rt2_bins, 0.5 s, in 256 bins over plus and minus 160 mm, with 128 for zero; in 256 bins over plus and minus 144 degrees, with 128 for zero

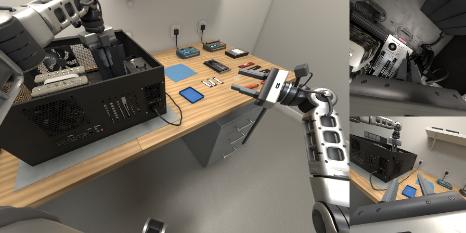R 567 -83 166, 32 95 0, 82 -28 51, 50. L 594 431 155, 6 2 -100, 92 -38 5, 8. Camera 118 20 409, 68 18 -71, 25 -97 0

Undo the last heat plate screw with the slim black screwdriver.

0 128 128 128 128 128 128 138 124 127 128 125 129 182 255
